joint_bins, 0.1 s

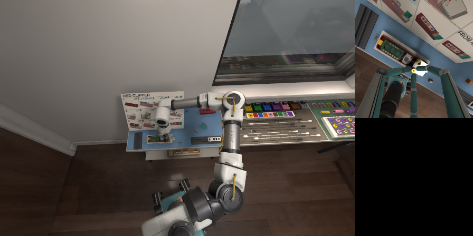R joints 110 38 -116 104 -81 72 -12, 480 -105 65, -1 -1 -100, -28 -96 1, 16, tips 0 -14 200, 12 7 200, -13 7 200. Torso joints 307. Base. Head -22 60. Camera 100 -32 1012, 46 -19 -87, -38 -92 0

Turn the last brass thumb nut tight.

129 128 128 129 128 128 89 23 128 128 128 128 128 128 128 128 128 127 128 128 128 128 128
